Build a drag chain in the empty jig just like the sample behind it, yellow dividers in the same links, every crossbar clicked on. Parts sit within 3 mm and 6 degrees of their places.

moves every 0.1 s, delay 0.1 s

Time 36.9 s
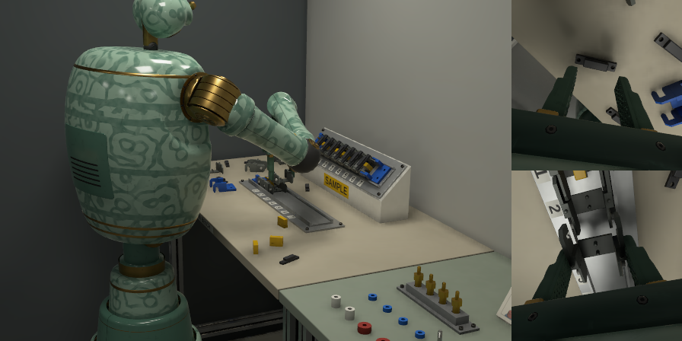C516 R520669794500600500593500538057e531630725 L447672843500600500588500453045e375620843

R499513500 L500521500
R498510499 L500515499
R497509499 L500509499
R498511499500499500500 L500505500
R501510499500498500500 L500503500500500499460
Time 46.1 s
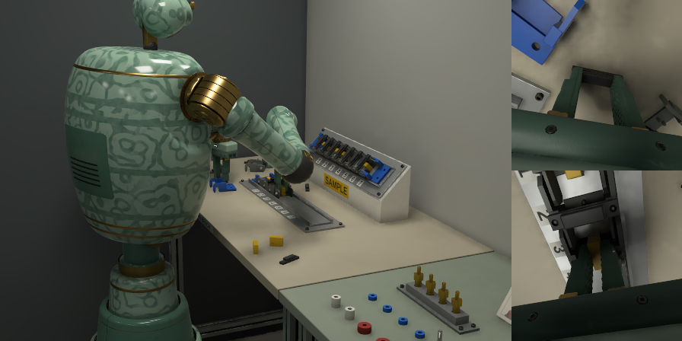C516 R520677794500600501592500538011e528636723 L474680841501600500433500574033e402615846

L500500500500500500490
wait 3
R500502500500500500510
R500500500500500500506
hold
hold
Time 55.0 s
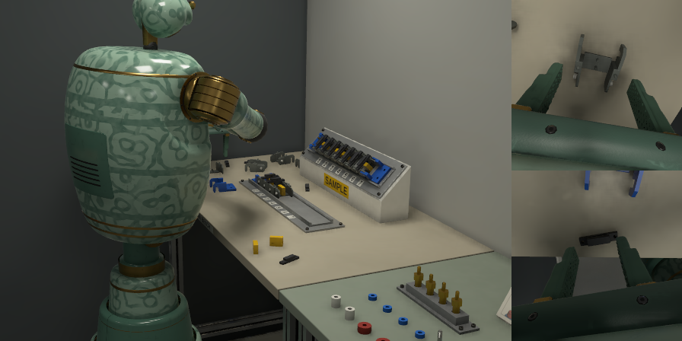C516 R449669813500600500555500417045e497617759 L465668867500600500405500469076e396602850

hold
hold
R500510499500499500500
R500521499499498500500
R500525499
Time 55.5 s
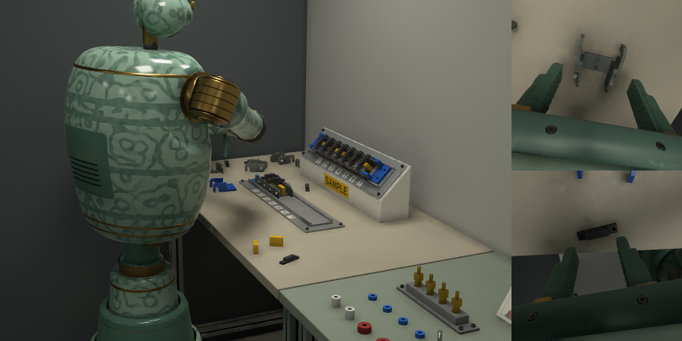C516 R449672813500600500554500416045e496619758 L465668867500600500405500469076e396602850

R500521500
R500516500
R500511500501500501460
R500505500501500500460
R500501499500500500464
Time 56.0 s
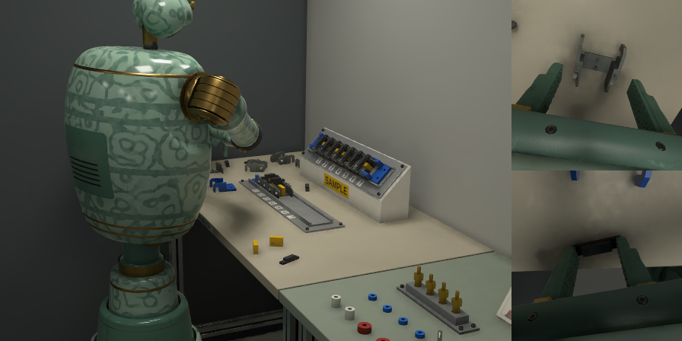C516 R449681813500600500555500417033e495623757 L465668867500600500405500469076e396602850

hold
R500498500
R500483500
R501467499500499500500
R507464497500496500500
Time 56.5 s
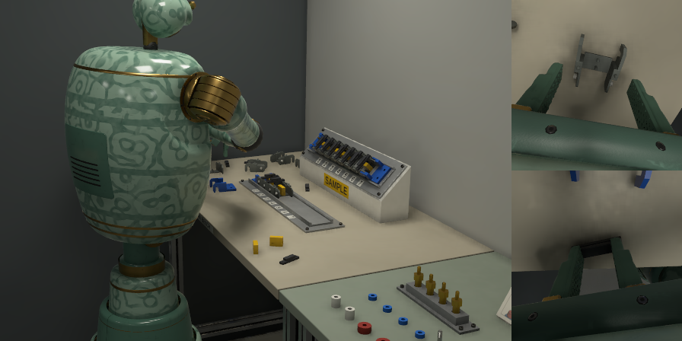C516 R449676813500600500555500417033e497620758 L465668867500600500405500469076e396602850

R517471495500491500500e519490499
R534480490500481500500e530497490
R548488486500473500500e539502482
R558494483500468499500e543505475
R563498482499465499500e541508471
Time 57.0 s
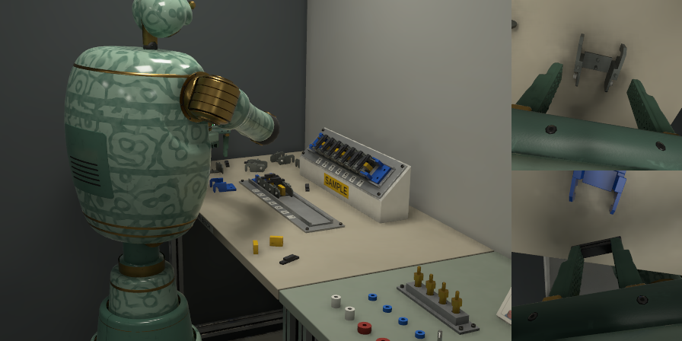C516 R465665808499600501578501438033e513619751 L465668867500600500405500469076e396602850

R564500482499464499500
R564500482500464499500
R564500482500464499500
R563500482500465499500
R560501483499467499500e518508469
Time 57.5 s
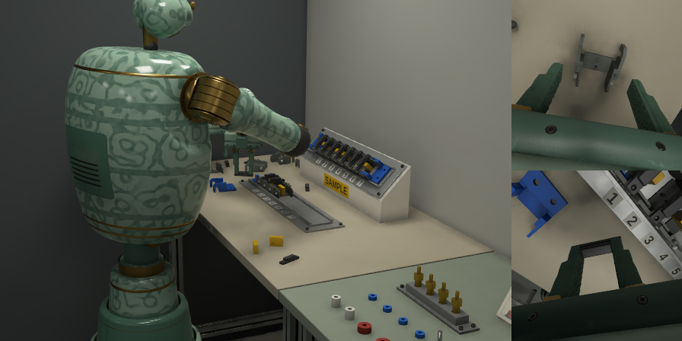C516 R498665800499600500600501498033e531623734 L465668867500600500405500469076e396602850

R555502484500469499500
R541504488500477499500
R525504492500486499500
R511502497500493499500
hold
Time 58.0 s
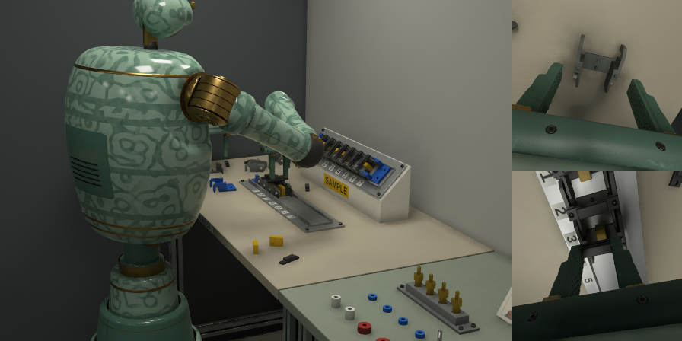C516 R519666794500600500592500538033e535626725 L465668867500600500405500469076e396602850

R500500500
hold
L500501500
R500504499 L499509501500501499500
R500508498 L498518501500502499500
R500509499 L498521501
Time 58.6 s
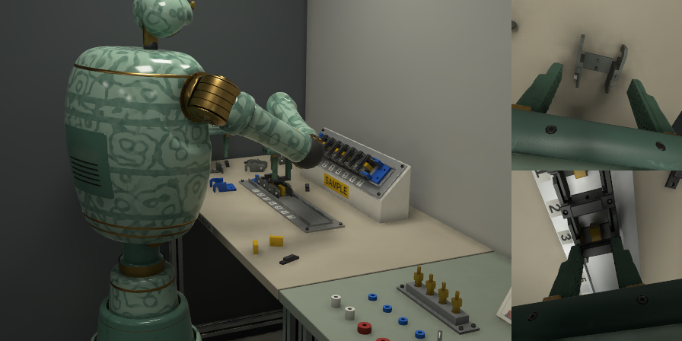C516 R520668794500600500592500539033e534627724 L465670868500600500405500470076e396604850

R500509500500501500500 L500519500
R500512500 L500514500
R500514499 L500509499
R500515499 L500505500
R500513499 L501503501499500500460
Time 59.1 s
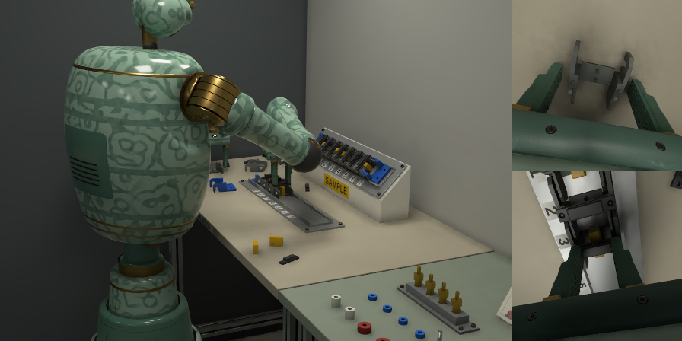C516 R520671794500600501592499538033e533629724 L465678868501600500404501471076e397608849

R500504498 L501501501499500500460
R500496498 L501500501500500500460
R500495499 L500500500500500500490
L499500499500500500490
R499498500 L499500499500500500490
